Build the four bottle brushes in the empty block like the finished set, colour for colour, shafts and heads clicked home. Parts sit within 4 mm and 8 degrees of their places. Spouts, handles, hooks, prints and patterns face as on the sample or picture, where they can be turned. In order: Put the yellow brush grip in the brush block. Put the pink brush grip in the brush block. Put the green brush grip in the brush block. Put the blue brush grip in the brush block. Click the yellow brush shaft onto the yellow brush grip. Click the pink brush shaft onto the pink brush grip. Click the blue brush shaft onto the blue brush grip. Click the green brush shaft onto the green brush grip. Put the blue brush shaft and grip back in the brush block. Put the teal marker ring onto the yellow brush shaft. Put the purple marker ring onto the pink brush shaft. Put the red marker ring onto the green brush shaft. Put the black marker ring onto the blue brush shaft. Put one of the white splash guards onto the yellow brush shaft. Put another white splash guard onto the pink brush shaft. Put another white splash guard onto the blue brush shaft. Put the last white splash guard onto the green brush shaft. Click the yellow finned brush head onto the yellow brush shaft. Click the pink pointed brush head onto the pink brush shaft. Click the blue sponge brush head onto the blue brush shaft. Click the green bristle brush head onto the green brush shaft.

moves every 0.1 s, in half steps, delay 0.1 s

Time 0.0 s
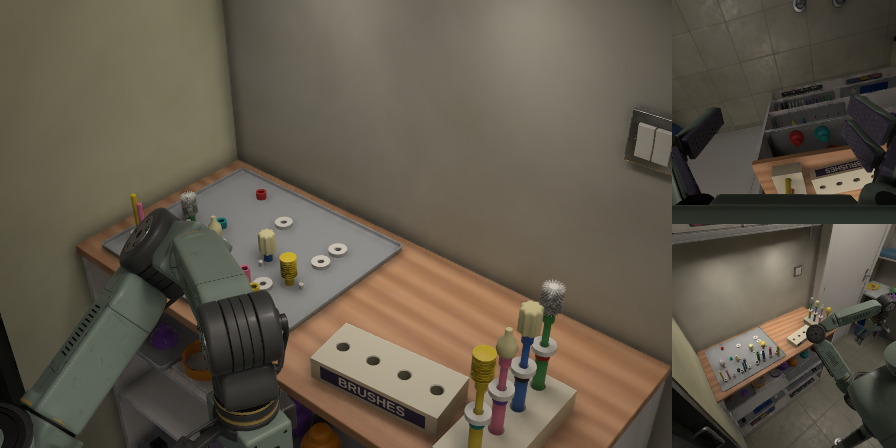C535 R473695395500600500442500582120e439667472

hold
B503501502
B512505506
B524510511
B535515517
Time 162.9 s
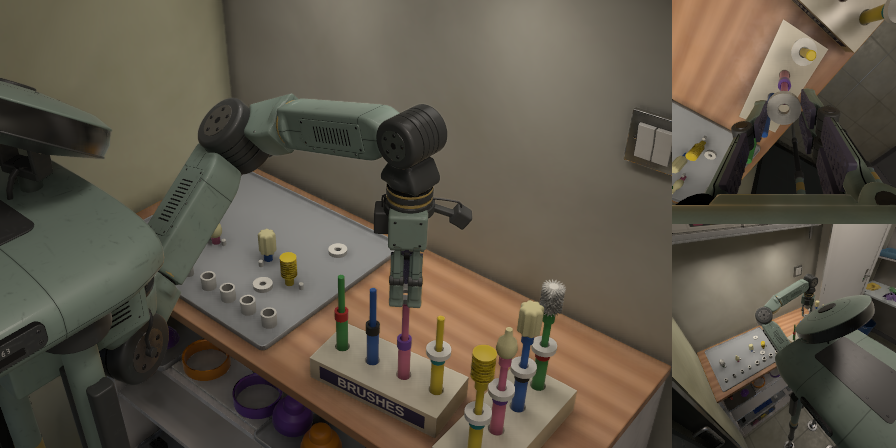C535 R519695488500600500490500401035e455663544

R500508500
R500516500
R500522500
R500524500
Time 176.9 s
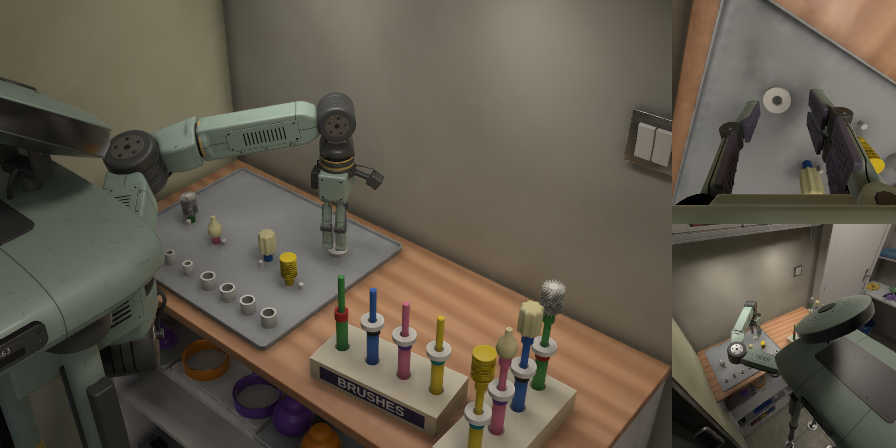C535 R494736581500600500476500403052e406690568

R501510506
hold
hold
hold
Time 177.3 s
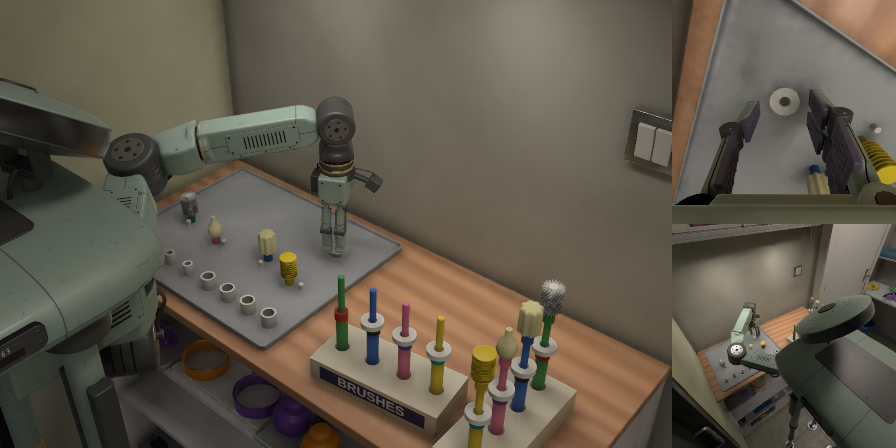C535 R494739583500600500476500403052e406692569

hold
hold
R500498498
hold
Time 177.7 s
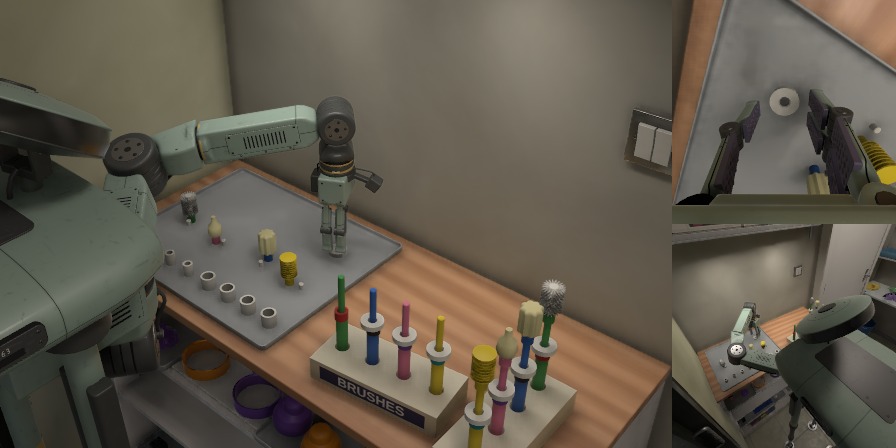C535 R494738583500600500476500403052e406692569

hold
hold
R498512500
R498524502
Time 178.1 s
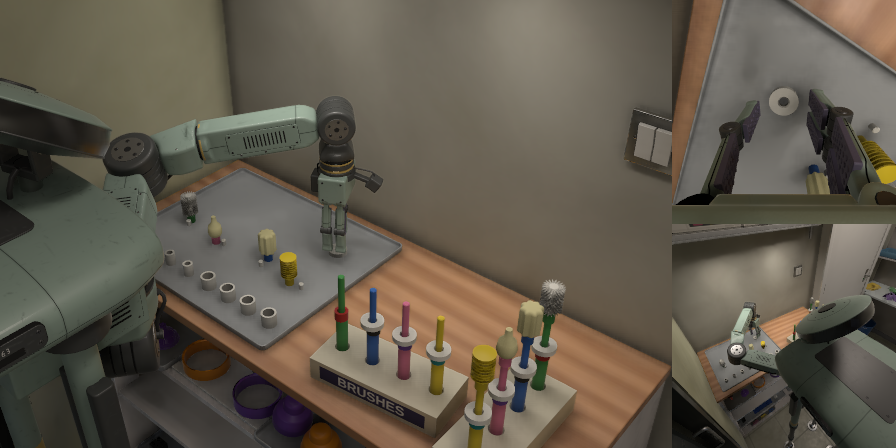C535 R494738582500600500476500403052e406691569

R498530502
R498528500
R500518500
hold
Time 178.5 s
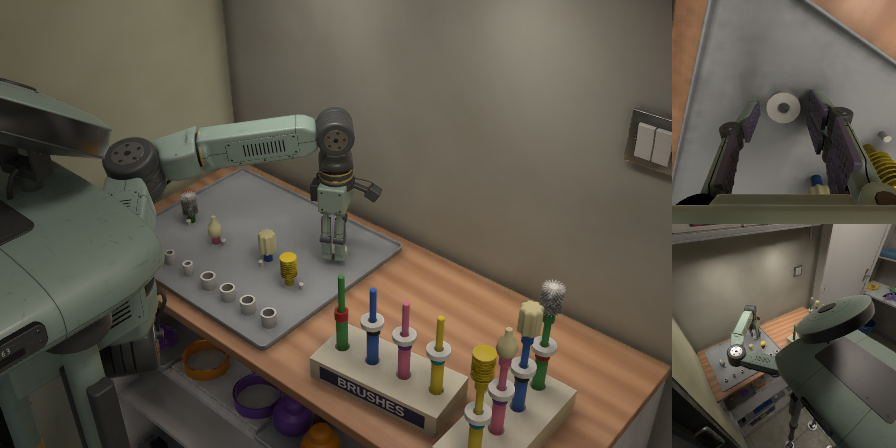C535 R493744582500600500476500403052e405694569

R500500500
hold
R500500500500500500480
hold
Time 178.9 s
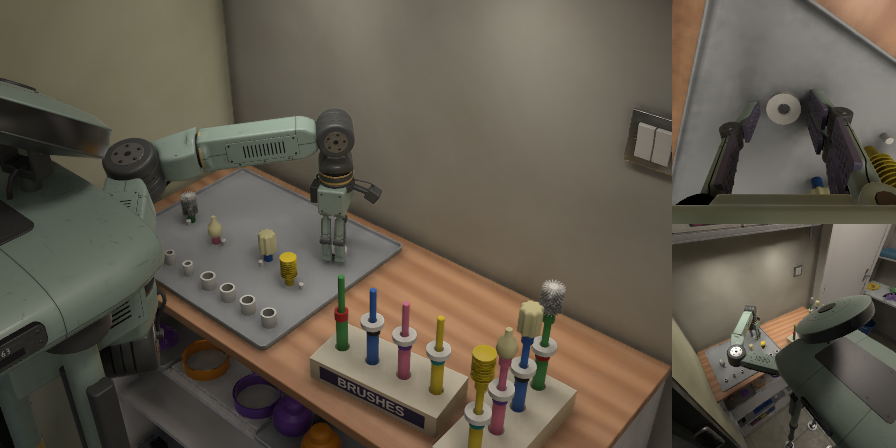C535 R493744582500600500476500403052e405694569

hold
hold
hold
hold
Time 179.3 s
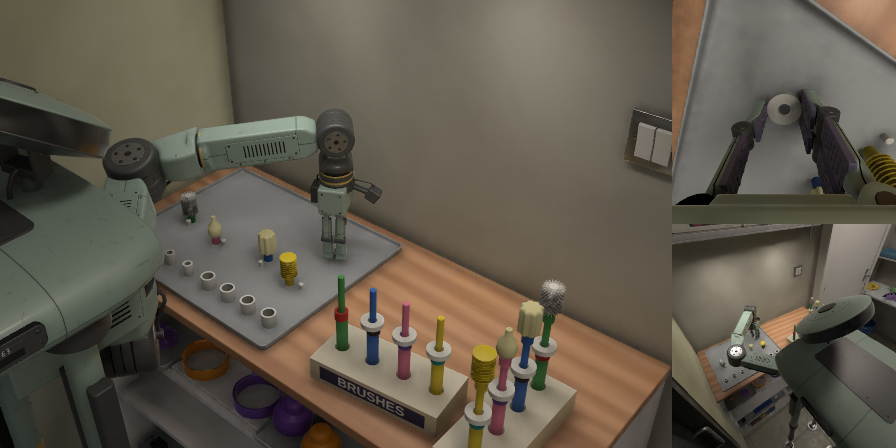C535 R494744582500600500476500403035e405694569

R500498500
R500486500500500500495
R500470500
R501448496
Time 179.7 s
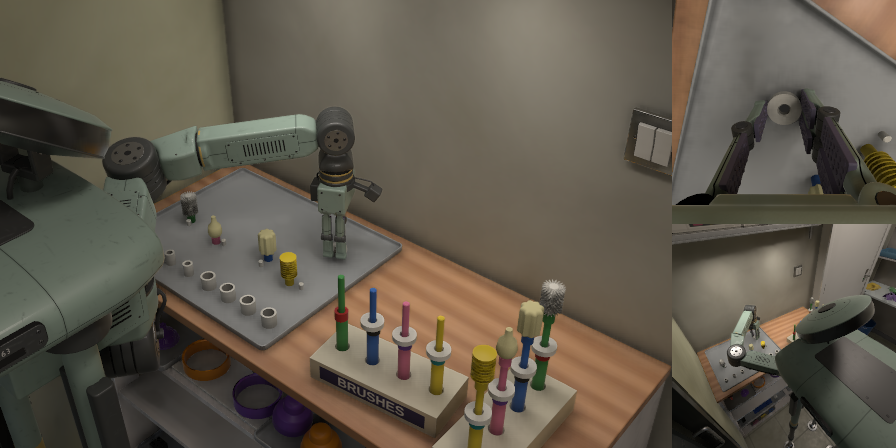C535 R494743582500600500476500403035e405694569

R500428490
R501412476
R502406462
R503410446
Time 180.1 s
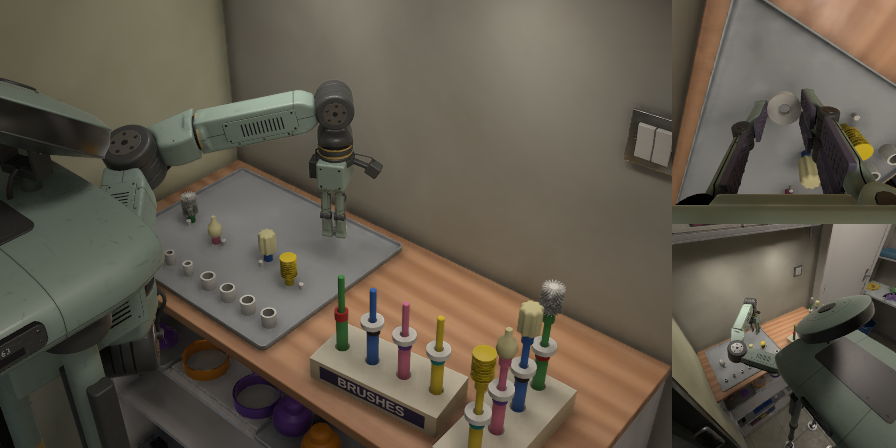C535 R494727579500600500476501403035e406687567

R504418433
R502430421
R502440411
R504450403
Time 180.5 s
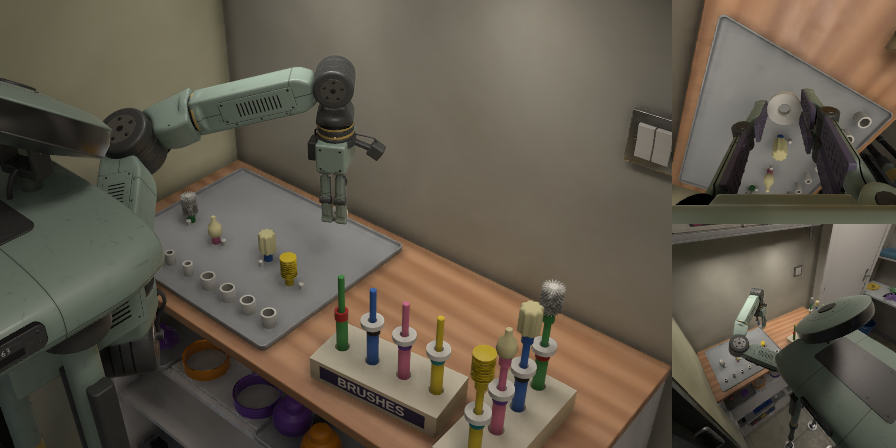C535 R494710564500600501476501403035e407677564

R505460399
R506466395
R506470395
R506472393
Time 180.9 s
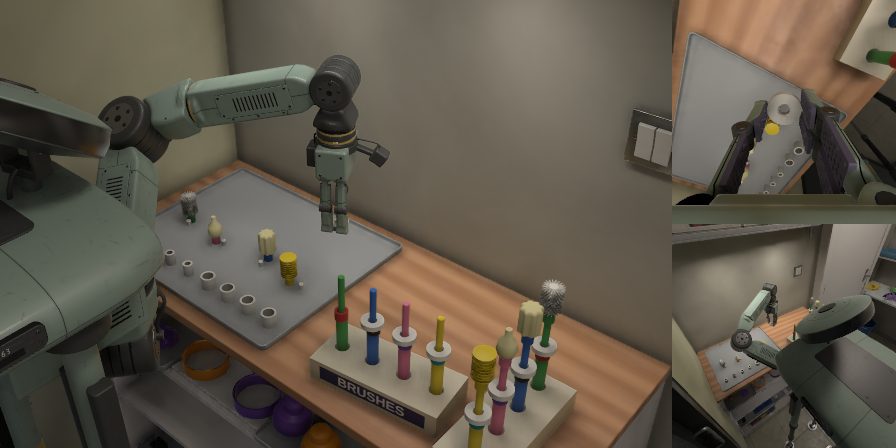C535 R495702543500600501476501403035e410669560

R506474395e540492496
R504476395e547496498
R505478397e554494495
R504480405e555494493
